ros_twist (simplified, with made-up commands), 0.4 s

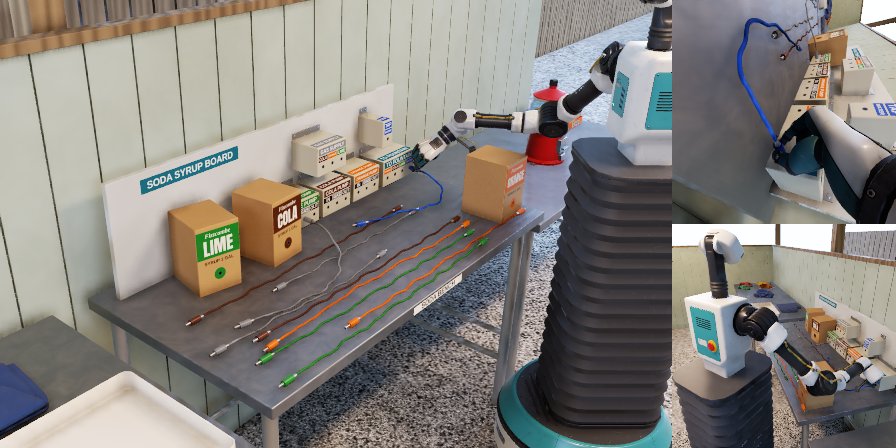R 546 -507 60, 50 -37 -78, 60 80 0, 2, tips 18 35 124, 16 59 126, 6 45 63, -11 43 55, -22 42 51. Base. Camera 871 1961 1053, -2 -90 -44, -100 1 1

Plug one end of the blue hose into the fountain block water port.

twist: {linear: {x: 0.009, y: -0.008, z: 0.003}, angular: {x: 0.01, y: 0.00, z: 0.04}}
gripper: {position: 0.000}
thumb: {thumb_x: -0.002, thumb_y: 0.010, thumb_z: -0.008}
index: {index_x: 0.001, index_y: -0.010, index_z: -0.009}
middle: {middle_x: 0.000, middle_y: 0.000, middle_z: 0.000}
ring: {ring_x: 0.000, ring_y: 0.000, ring_z: 0.000}
little: {little_x: 0.000, little_y: 0.000, little_z: 0.000}
cmd_vel: {linear: {x: 0.000, y: 0.000}, angular: {z: 0.000}}
